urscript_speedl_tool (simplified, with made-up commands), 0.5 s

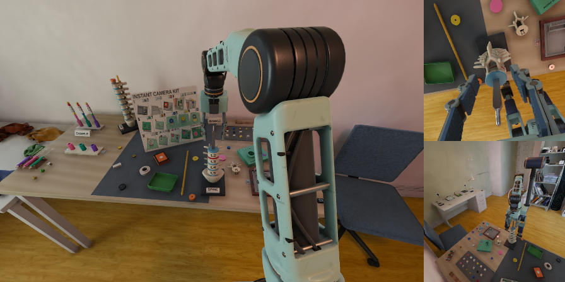R 8 412 543, 1 100 0, 100 -1 -1, 60. Base. Camera 703, 0 63 78, 100 0 0

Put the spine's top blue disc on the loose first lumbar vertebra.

speedl(in_tool([-0.040, -0.004, 0.023, 0.01, 0.00, 0.01]), a=5)
rq_move(145)
set_base([0.000, 0.000, 0.000])
